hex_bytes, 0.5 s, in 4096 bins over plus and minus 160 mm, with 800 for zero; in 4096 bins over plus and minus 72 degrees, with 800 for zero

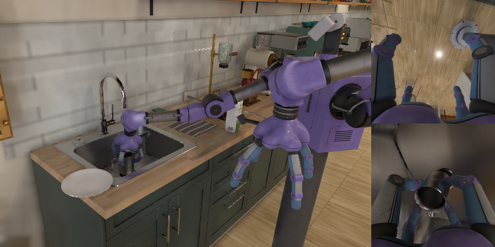R -277 811 1386, -17 95 27, -26 22 -94, 67, tips 0 -43 178, 44 0 178, 0 45 178, -44 0 178. L 258 445 688, 0 100 0, -24 0 97, 195, tips 0 110 179, 110 0 179, 0 -110 179, -110 0 179. Camera 904, 2 40 92, 100 -5 0

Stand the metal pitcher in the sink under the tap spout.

80F81584E7F880A80EBA380074B86091780389980291C8916EC80688A800800800800800800000800800800800800800800800800800800800
